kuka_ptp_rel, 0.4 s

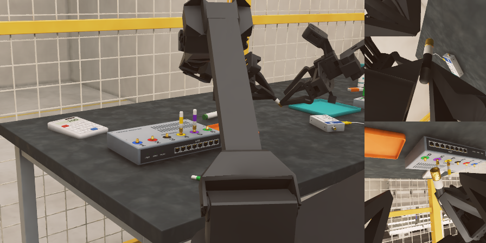R joints 63 13 114 -84 34 98, 384 -81 151, 78 31 -54, -45 88 -14, 66. L joints 39 50 54 70 73 -56, 411 -49 155, -41 -83 -38, 77 -9 -63, 7. Camera -217 846 376, 69 -68 -26, -70 -71 2

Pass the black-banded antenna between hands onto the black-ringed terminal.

R: PTP_REL {A1 -8.84, A2 5.56, A3 -17.19, A4 33.05, A5 11.19, A6 -21.39}
R: GRIP(65.9)
L: PTP_REL {A1 -1.35, A2 -4.92, A3 3.03, A4 -21.12, A5 -3.54, A6 22.40}
L: GRIP(0.0)
